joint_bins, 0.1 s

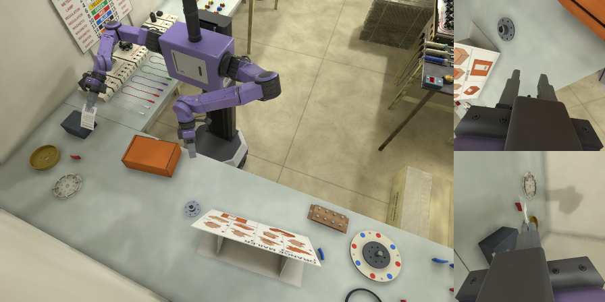R joints 132 98 54 135 -112 -57 -31, 524 -327 196, 86 11 -50, 50 7 87, 0. L joints 132 49 55 120 -68 -97 43, 509 240 157, 40 29 -87, -68 -54 -50, 33. Torso joints 712. Base. Camera 930 672 1105, -45 -27 -85, -47 88 -3

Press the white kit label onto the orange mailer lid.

126 105 128 130 120 123 157 0 125 119 128 114 144 126 141 90 128 128 128 128
